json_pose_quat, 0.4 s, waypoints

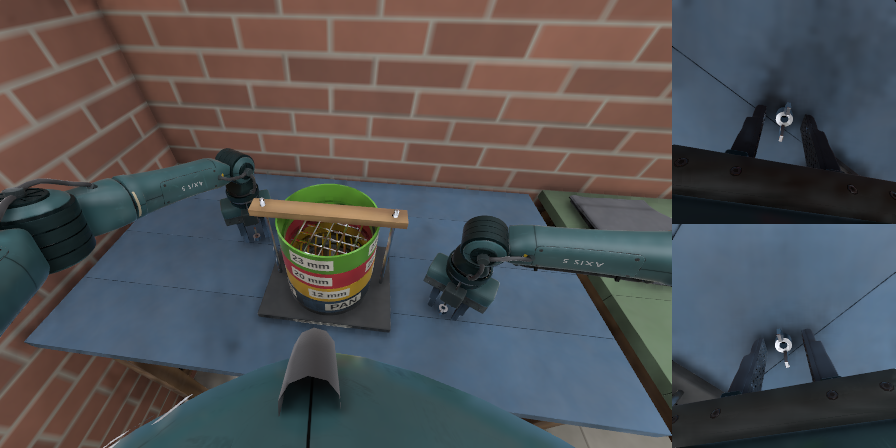R 352 -249 16, -1 0 -100, -66 -75 1, 40. L 582 170 17, -1 1 -100, 30 -96 -1, 40. Base. Head -4 46. Camera 110 -6 530, 69 -5 -72, -7 -100 0
{"right": {"position": [0.352, -0.249, 0.016], "rotation": [0.002, 0.936, -0.353, -0.004], "gripper": 0.040}, "left": {"position": [0.582, 0.170, 0.017], "rotation": [0.003, -0.989, -0.149, 0.003], "gripper": 0.040}, "base": [0.000, 0.000, 0.000], "head": [-0.070, 0.801]}

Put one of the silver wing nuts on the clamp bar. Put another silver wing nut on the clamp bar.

{"right": {"position": [0.352, -0.248, 0.015], "rotation": [0.001, 0.935, -0.355, -0.003]}, "left": {"position": [0.582, 0.170, 0.016], "rotation": [0.003, -0.989, -0.148, 0.002]}, "head": [-0.068, 0.801]}
